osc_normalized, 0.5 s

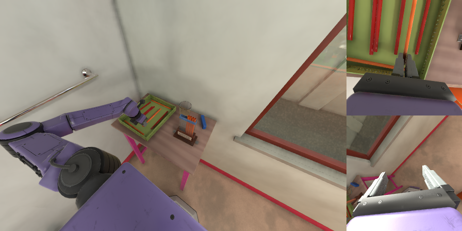R 298 -479 293, 58 -6 -81, -46 -84 -27, 94. L 376 459 55, 27 -1 -96, 3 -100 2, 10. Base. Head 35 49. Camera 114 45 657, 54 38 -75, 57 -82 0

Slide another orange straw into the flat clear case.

[0.000, 0.000, 0.000, 0.000, 0.000, 0.000, -1.00, 0.106, -0.244, 0.488, -0.294, 0.368, 0.273, 0.81, 0.000, 0.000, 0.000, 0.000, 0.000]
